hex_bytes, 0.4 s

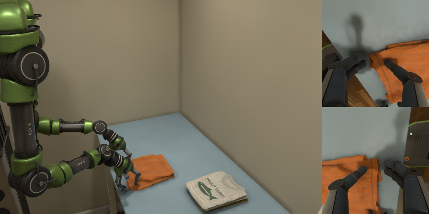R -174 870 1088, 19 98 8, -91 20 -37, 38, tips 0 -28 145, 12 27 146, -12 27 146. L -240 873 1282, 12 99 -2, 99 -12 -8, 40, tips 0 29 145, 12 -28 146, -12 -28 146. Base. Camera 1693, -1 39 92, 100 3 0

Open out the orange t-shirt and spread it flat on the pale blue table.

7FD7FE823800800800ADA8008008008008008008008008008028058117F78057F4ACA80080F801800800800800800800800800800
